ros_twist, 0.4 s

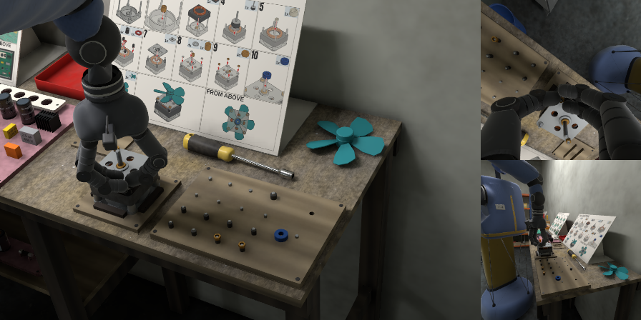R 622 -50 63, 0 -1 -100, -100 0 0, 0, tips 0 -12 159, 15 5 157, -15 13 161. Camera 787 -917 766, 2 79 -62, 99 -9 -7

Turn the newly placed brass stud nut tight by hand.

twist: {linear: {x: -0.010, y: 0.004, z: 0.000}, angular: {x: -0.01, y: -0.01, z: -1.53}}
gripper: {position: 0.000}
thumb: {thumb_x: 0.000, thumb_y: 0.000, thumb_z: 0.000}
index: {index_x: 0.000, index_y: 0.000, index_z: 0.000}
middle: {middle_x: 0.000, middle_y: 0.000, middle_z: 0.000}
